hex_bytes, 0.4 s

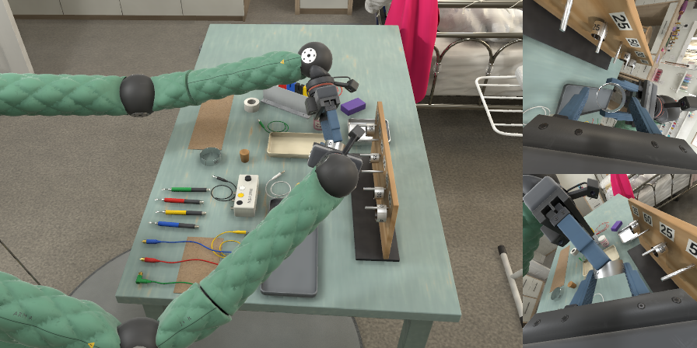R 142 805 967, 9 44 89, 94 25 -22, 49. L 144 793 989, 18 61 -77, 8 -79 -61, 72. Base. Camera 978, -2 67 74, 100 4 0

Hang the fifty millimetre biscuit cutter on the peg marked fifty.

7DC84F79F63177E945A316BB7265E18E484B843417800800800
